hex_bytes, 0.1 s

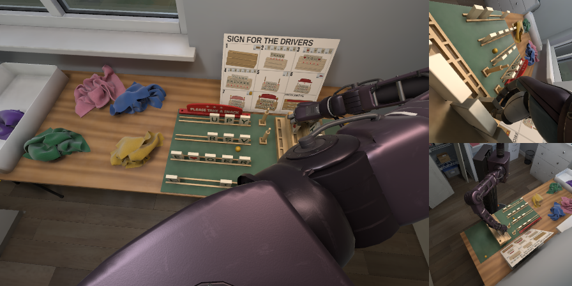R 311 532 348, 20 92 33, -98 18 10, 12, tips 13 28 105, 18 54 103, 3 53 102, -8 34 55, -18 33 50. Base. Head -32 64. Camera 656, 0 90 44, 100 0 0

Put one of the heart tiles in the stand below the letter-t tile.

7AC80B79C7A67367BEC178007D17FF800800800800800800800800800800800800800800800800800
